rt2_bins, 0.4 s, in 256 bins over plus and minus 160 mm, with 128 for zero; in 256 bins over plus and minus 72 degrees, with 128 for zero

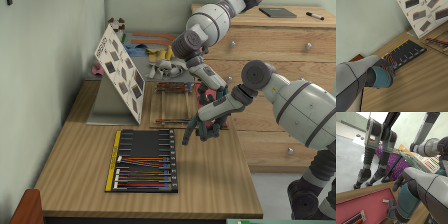R 414 -157 56, -4 4 -100, -68 74 6, 15, tips 24 33 133, 25 83 136, 9 54 93. L 448 132 77, -2 1 -100, -100 -2 2, 0, tips 44 -96 117, 40 -136 150, 7 -50 81. Base. Camera 594 1237 697, -1 -91 -42, -100 0 3

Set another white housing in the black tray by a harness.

0 129 124 129 127 128 74 222 128 128 128 128 128 128 128 128 128 128 128 128 128 128 128 255 128 128 128 128 128 128 128 128 128 128 128 128
